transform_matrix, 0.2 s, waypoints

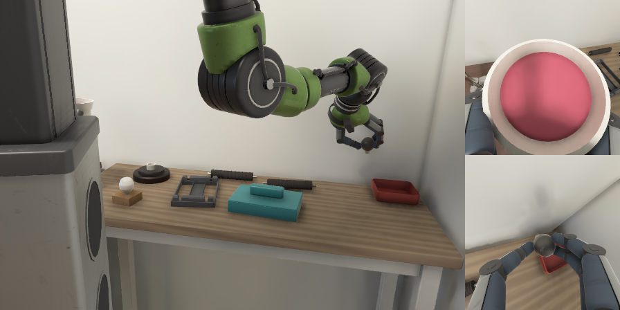R 416 -693 133, 31 -65 -70, -58 -71 41, 26, tips 0 -21 145, 12 22 146, -12 22 147. L 526 26 173, 55 -48 -69, -65 -76 1, 81, tips 0 50 145, 12 -46 147, -12 -50 146. Base. Camera -416 -183 369, 94 -19 -29, -19 -98 2
right matrix: 0.757 -0.578 0.306 0.416 -0.278 -0.707 -0.650 -0.693 0.592 0.407 -0.696 0.133; gripper: 0.026; thumb: 0.000 -0.021 0.145; index: 0.012 0.022 0.146; middle: -0.012 0.022 0.147
left matrix: 0.524 -0.653 0.546 0.526 -0.447 -0.757 -0.476 0.026 0.725 0.005 -0.689 0.173; gripper: 0.081; thumb: 0.000 0.050 0.145; index: 0.012 -0.046 0.147; middle: -0.012 -0.050 0.146
base: 0.000 0.000 0.000

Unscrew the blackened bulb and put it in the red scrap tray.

right matrix: 0.412 -0.891 0.191 0.387 -0.685 -0.441 -0.580 -0.743 0.601 0.109 -0.792 0.123; gripper: 0.011; thumb: 0.000 -0.008 0.140; index: 0.012 0.010 0.143; middle: -0.012 0.010 0.143
left matrix: 0.525 -0.653 0.546 0.526 -0.447 -0.757 -0.476 0.027 0.725 0.006 -0.689 0.175; gripper: 0.066; thumb: 0.000 0.026 0.143; index: 0.012 -0.029 0.145; middle: -0.012 -0.029 0.145
